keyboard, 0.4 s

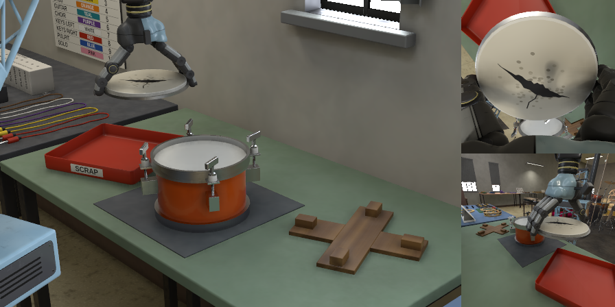R -221 546 1804, 2 100 1, 94 -2 35, 152, tips 0 -116 159, 30 108 166, 0 113 164, -30 109 166. Camera 1555, -1 37 93, 100 3 0

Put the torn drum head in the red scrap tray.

> a56 f69 w28 e1
